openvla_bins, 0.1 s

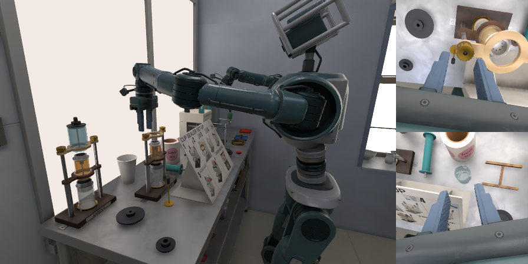R 73 -155 1228, -57 79 21, -1 -26 97, 35. L -206 -19 851, -3 96 26, 44 -22 87, 36. Base. Camera 508, 0 -97 -26

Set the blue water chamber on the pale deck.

121 131 128 128 114 124 82 135 123 112 132 124 138 83 128 128 128
